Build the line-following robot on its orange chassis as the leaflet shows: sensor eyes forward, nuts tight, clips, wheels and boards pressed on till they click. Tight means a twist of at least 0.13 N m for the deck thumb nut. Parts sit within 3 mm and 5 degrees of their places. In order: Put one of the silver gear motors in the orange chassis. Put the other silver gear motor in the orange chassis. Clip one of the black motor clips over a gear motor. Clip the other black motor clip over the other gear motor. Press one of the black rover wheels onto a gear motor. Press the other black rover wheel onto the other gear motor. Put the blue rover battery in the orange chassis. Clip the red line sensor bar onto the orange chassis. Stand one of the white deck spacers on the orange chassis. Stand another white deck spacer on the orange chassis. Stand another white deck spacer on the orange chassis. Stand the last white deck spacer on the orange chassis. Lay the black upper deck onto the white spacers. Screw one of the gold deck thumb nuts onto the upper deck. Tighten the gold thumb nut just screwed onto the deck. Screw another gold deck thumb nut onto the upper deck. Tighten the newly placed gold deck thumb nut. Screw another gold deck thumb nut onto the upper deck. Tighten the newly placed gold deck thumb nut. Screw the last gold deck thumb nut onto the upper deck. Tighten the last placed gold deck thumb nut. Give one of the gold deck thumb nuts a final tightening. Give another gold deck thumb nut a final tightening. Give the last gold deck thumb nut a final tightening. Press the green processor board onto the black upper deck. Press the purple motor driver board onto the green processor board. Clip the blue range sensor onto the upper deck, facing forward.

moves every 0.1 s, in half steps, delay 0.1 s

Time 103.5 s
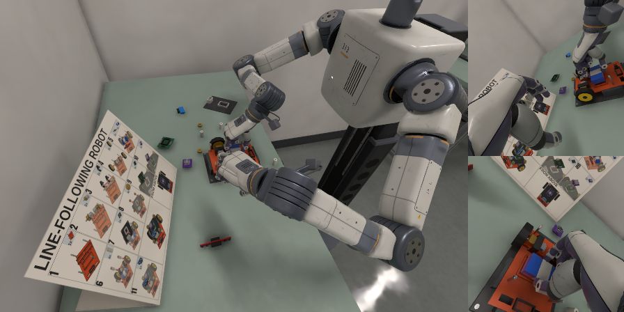C547 R508650396502600499403502476019t515523624i515569625m506545562r490543556l478542551e519619484 L505621343480594527556534424064t515493624i524413625m506413625r490460566l479461559e594628307

R500504500
R500504500
R500504500
R500506500
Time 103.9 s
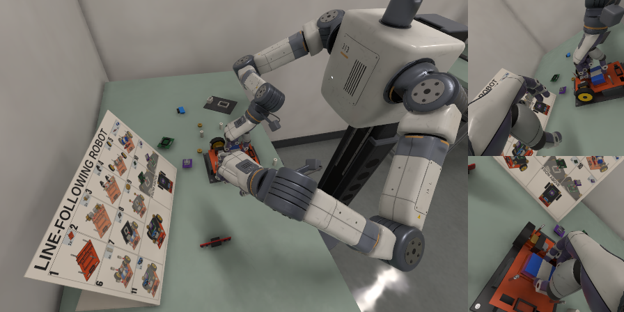C547 R508651396502600499403502475019t515523624i515569625m506545562r490543556l478542551e520620484 L505621343480594527556534424064t515493624i524413625m506413625r490460566l479461559e594628307

R500506500
R500504500
hold
hold
